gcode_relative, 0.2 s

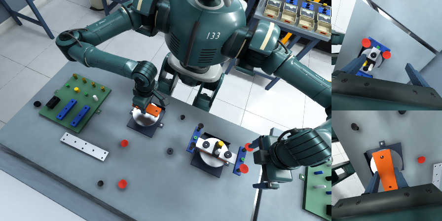R 342 -78 129, 1 -2 -100, 100 1 1, 39. L 407 346 216, -1 1 -100, 94 33 -1, 110. Base. Camera 629 108 757, -44 -15 -89, -43 90 6

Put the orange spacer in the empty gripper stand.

T1 G91 G1 X0.2 Y0.1 Z-3.0 A0.0 B0.0 C0.0 S28.0
